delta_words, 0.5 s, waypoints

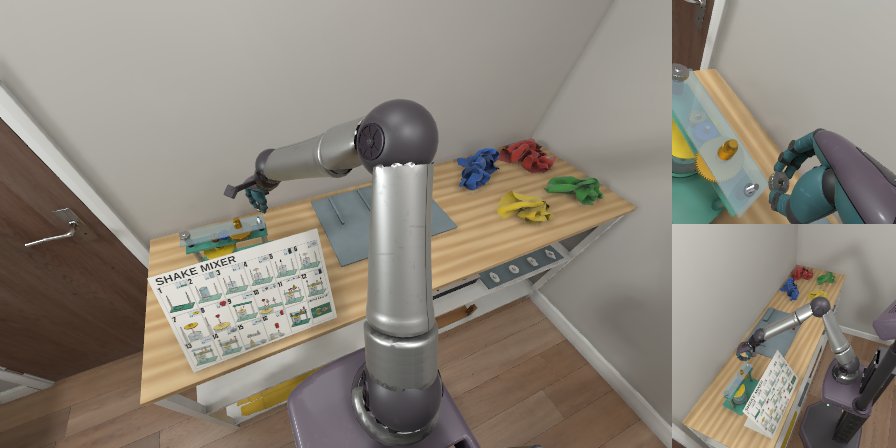R -226 585 581, 0 100 0, -65 0 76, 20, tips 15 30 124, 24 64 125, 6 65 125, -11 43 56, -22 41 51. Base. Camera 832, 0 75 66, 100 0 0

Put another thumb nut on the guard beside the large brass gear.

R left 8 up 8 near 12 ccw 2 close 15t501513496i499493498m500494498r501499501l500500500 B500500501
